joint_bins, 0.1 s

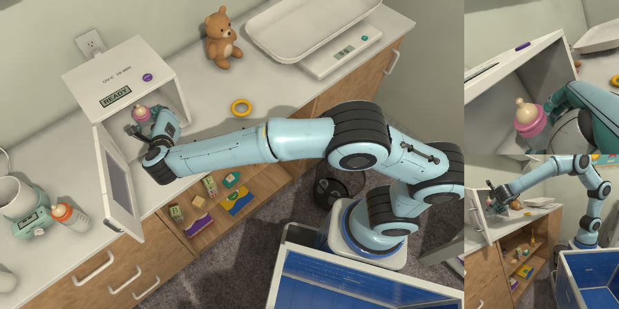R joints -103 0 47 69 106 -62 -4, 289 761 966, 23 81 -53, 96 -27 0, 46, tips 19 22 148, 25 85 149, 5 86 149, -15 83 145, -33 82 130. Camera -146 290 1720, 45 21 -87, 29 -95 -7

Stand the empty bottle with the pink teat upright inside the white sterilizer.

130 132 127 125 128 130 127 69 128 128 128 128 128 128 128 128 128 128 128 128 128 128 128
